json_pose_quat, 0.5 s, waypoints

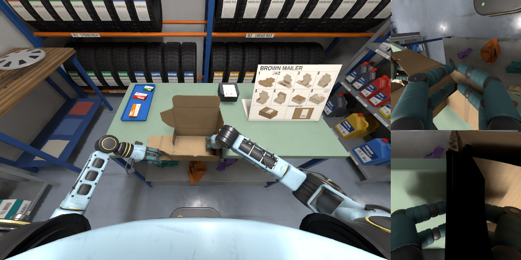R 458 -112 883, 38 1 -93, -1 100 1, 3, tips 19 -9 108, 19 10 108, -19 9 108, -19 -10 108. L 369 176 903, 6 -69 -72, 7 72 -69, 3, tips 18 10 131, 19 -10 131, -19 -10 131, -19 10 131. Base. Head 0 55. Camera 124 1 1490, 57 0 -82, 0 -100 0
{"right": {"position": [0.458, -0.112, 0.883], "rotation": [0.193, -0.004, 0.981, 0.005], "gripper": 0.003, "thumb": [0.019, -0.009, 0.108], "index": [0.019, 0.010, 0.108], "middle": [-0.019, 0.009, 0.108], "ring": [-0.019, -0.010, 0.108]}, "left": {"position": [0.369, 0.176, 0.903], "rotation": [0.040, 0.024, 0.926, -0.373], "gripper": 0.003, "thumb": [0.018, 0.010, 0.131], "index": [0.019, -0.010, 0.131], "middle": [-0.019, -0.010, 0.131], "ring": [-0.019, 0.010, 0.131]}, "base": [0.000, 0.000, 0.000], "head": [-0.002, 0.959]}

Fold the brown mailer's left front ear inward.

{"right": {"position": [0.458, -0.112, 0.880], "rotation": [0.200, -0.004, 0.980, 0.005], "gripper": 0.000, "thumb": [0.019, 0.002, 0.098], "index": [0.019, -0.005, 0.093], "middle": [-0.019, -0.007, 0.093], "ring": [-0.019, 0.006, 0.094]}, "left": {"position": [0.389, 0.161, 0.915], "rotation": [0.001, 0.009, 0.927, -0.374], "gripper": 0.004, "thumb": [0.019, 0.009, 0.131]}}
